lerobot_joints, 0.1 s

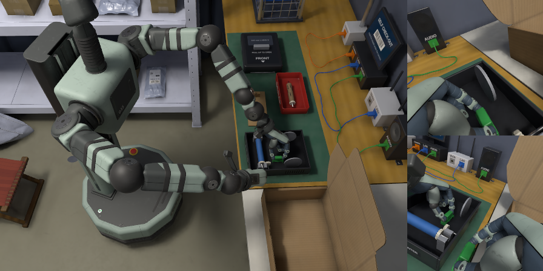R joints 111 26 49 74 12 -26 -30, 626 -64 888, -22 48 -85, 92 39 -1, 15, tips 13 20 105, 13 58 106, 5 38 53, -9 36 47. L joints 111 8 32 73 16 7 19, 690 72 819, 19 -50 -85, -93 -38 1, 13, tips 13 -20 104, 13 -54 105, 5 -36 60, -8 -34 54. Torso joints 630. Base. Camera 696 -671 1995, -21 52 -83, 93 36 -2
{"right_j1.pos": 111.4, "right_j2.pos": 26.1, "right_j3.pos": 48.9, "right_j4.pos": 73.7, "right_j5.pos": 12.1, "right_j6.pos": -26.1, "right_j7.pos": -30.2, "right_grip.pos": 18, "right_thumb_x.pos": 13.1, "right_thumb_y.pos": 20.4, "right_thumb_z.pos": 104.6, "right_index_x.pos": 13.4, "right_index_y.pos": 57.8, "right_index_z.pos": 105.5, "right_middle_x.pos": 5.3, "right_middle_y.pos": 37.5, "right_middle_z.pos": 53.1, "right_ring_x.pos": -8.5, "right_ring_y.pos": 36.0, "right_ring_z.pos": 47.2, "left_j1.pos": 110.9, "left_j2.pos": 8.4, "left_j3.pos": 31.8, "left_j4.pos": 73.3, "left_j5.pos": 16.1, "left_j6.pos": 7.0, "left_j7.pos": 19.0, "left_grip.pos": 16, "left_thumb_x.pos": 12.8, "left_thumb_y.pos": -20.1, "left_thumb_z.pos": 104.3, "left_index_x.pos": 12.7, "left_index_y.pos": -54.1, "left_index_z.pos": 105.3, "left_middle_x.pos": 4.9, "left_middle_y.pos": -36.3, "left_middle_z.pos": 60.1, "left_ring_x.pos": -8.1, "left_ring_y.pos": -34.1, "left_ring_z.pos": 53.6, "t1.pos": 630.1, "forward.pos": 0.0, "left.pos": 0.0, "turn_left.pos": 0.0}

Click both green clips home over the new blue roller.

{"right_j1.pos": 111.4, "right_j2.pos": 26.1, "right_j3.pos": 48.9, "right_j4.pos": 73.7, "right_j5.pos": 12.1, "right_j6.pos": -26.1, "right_j7.pos": -30.2, "right_grip.pos": 0, "right_thumb_x.pos": 14.3, "right_thumb_y.pos": 36.0, "right_thumb_z.pos": 100.4, "right_index_x.pos": 14.9, "right_index_y.pos": 42.3, "right_index_z.pos": 100.6, "right_middle_x.pos": 5.3, "right_middle_y.pos": 37.5, "right_middle_z.pos": 53.1, "right_ring_x.pos": -8.5, "right_ring_y.pos": 36.1, "right_ring_z.pos": 47.1, "left_j1.pos": 110.9, "left_j2.pos": 8.4, "left_j3.pos": 31.7, "left_j4.pos": 73.3, "left_j5.pos": 16.1, "left_j6.pos": 7.0, "left_j7.pos": 19.0, "left_grip.pos": 0, "left_thumb_x.pos": 13.0, "left_thumb_y.pos": -31.7, "left_thumb_z.pos": 101.5, "left_index_x.pos": 14.7, "left_index_y.pos": -43.1, "left_index_z.pos": 102.3, "left_middle_x.pos": 4.9, "left_middle_y.pos": -36.3, "left_middle_z.pos": 57.1, "left_ring_x.pos": -8.1, "left_ring_y.pos": -34.1, "left_ring_z.pos": 51.6, "t1.pos": 630.1, "forward.pos": 0.0, "left.pos": 0.0, "turn_left.pos": 0.0}
